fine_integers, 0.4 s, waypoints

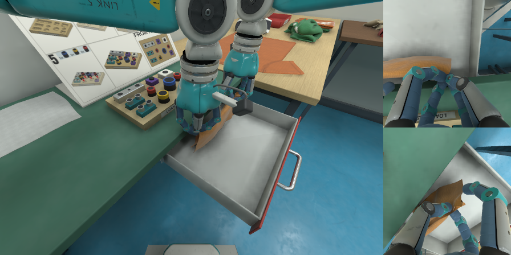R 513 -115 795, -5 5 -100, -70 -72 0, 0, tips 0 1 119, 40 0 123, 0 13 120, -75 0 122. L 384 -9 798, -2 2 -100, -100 -4 2, 0, tips 0 2 124, 11 0 115, 0 -5 123, -7 0 123. Base. Head 0 46. Camera 157 0 1039, 70 0 -72, 0 -100 0
51300,-11531,79470,-28829,11716,944,0,0,119,11923,3980,0,12299,0,1346,11955,-7501,0,12187,38442,-907,79765,22701,-21710,-492,0,0,175,12437,1092,0,11536,0,-526,12346,-688,0,12285,0,0,0,1,8012

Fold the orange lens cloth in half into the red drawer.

51236,-11628,79222,-28830,11711,943,0,0,1697,10645,4065,0,12310,0,-1129,10261,-7510,0,12179,38379,-1007,79427,22703,-21708,-493,0,0,-2539,10291,-12,0,10858,0,2776,9326,2557,0,9448,0,-2,6,-16,8014
